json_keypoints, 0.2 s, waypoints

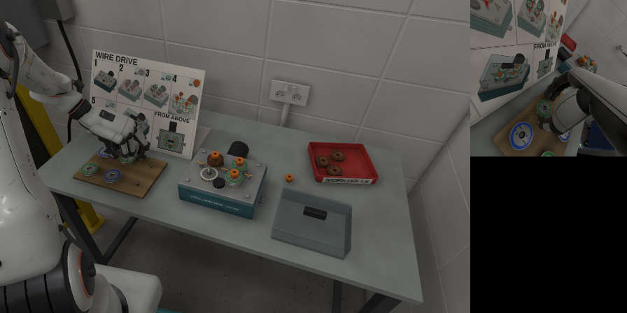R 559 152 42, 0 -1 -100, 21 -98 1, 56, tips 21 27 177, 33 105 178, 9 105 178, -14 57 94, -30 56 84. Base. Camera -69 -294 699, 72 10 -68, 18 -98 4
{"arm": {"points": [558.9, 153.6, 162.4, 550.8, 189.2, 41.9, 567.1, 114.9, 42.9], "thumb": [21.0, 27.5, 176.7], "index": [33.2, 104.7, 178.1], "middle": [8.9, 104.9, 178.2], "ring": [-13.9, 57.3, 93.8], "little": [-30.1, 55.5, 84.4]}, "base": [0.0, 0.0, 0.000]}

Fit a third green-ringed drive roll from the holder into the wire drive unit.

{"arm": {"points": [558.6, 153.3, 157.4, 550.4, 189.0, 36.9, 566.8, 114.6, 37.9], "thumb": [21.1, 27.4, 176.7], "ring": [-13.9, 57.3, 94.0], "little": [-30.5, 55.4, 84.4]}, "base": [0.0, -0.1, 0.000]}
